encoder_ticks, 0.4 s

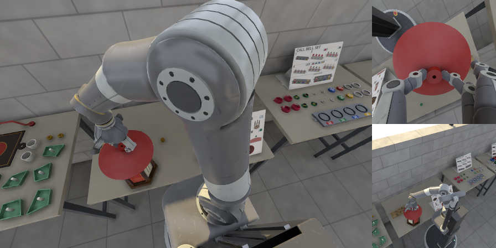R joints -39 9 3 120 -14 56 -25, 388 298 1089, 2 4 -100, 62 78 5, 30, tips 0 -28 175, 30 95 176, 0 26 177, -30 95 176. Torso joints 821. Base. Camera 9 133 1681, 55 -19 -81, -33 -95 0
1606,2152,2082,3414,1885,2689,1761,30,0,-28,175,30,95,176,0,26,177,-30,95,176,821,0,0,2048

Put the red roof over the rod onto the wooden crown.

1608,2194,2085,3443,1907,2601,1788,16,0,-2,165,30,95,176,0,-12,159,-30,94,176,821,0,0,2048
